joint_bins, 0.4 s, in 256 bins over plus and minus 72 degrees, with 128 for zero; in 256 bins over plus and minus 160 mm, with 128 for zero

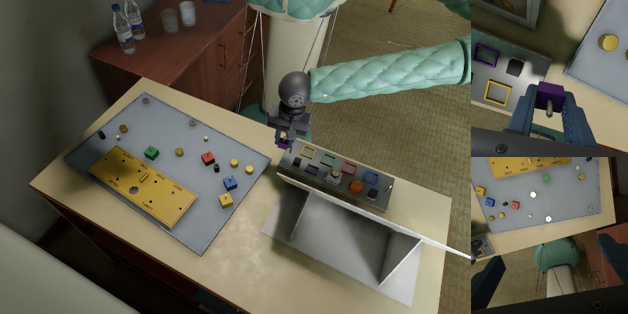R joints 115 35 -93 101 -68 97 -114, 735 -79 1364, 0 0 -100, 0 -100 0, 110. L joints 94 60 -114 123 79 -71 77, 623 288 938, 1 -1 -100, 22 -98 1, 29. Torso joints 762. Camera 1184 457 1660, -49 -30 -82, -53 85 1

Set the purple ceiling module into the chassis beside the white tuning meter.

128 128 128 128 128 128 128 255 127 142 128 128 127 128 103 2 127
